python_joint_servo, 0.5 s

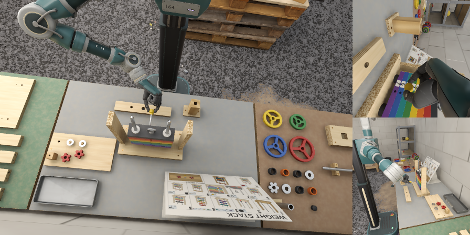R joints 63 55 -124 127 -45 -44 42, 393 -55 123, 81 2 -59, 2 100 5, 7, tips 16 32 124, 16 62 125, 6 45 63, -10 43 56, -22 41 51. Torso joints 759. Base. Camera 719 0 933, -35 7 -93, -8 99 10
arm.servo_j([1.096, 0.957, -2.170, 2.223, -0.784, -0.764, 0.727])
arm.gripper.move(0.007)
arm.move_thumb(0.016, 0.032, 0.124)
arm.move_index(0.016, 0.062, 0.125)
arm.move_middle(0.006, 0.045, 0.063)
arm.move_ring(-0.010, 0.043, 0.056)
arm.move_little(-0.022, 0.041, 0.051)
torso.move(0.759)
base.move(0.000, 0.000, 0.000)

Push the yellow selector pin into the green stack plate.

arm.servo_j([1.109, 0.924, -2.148, 2.174, -0.798, -0.713, 0.717])
arm.gripper.move(0.000)
arm.move_thumb(0.018, 0.050, 0.118)
arm.move_index(0.019, 0.043, 0.118)
arm.move_ring(-0.011, 0.043, 0.056)
arm.move_little(-0.021, 0.041, 0.051)
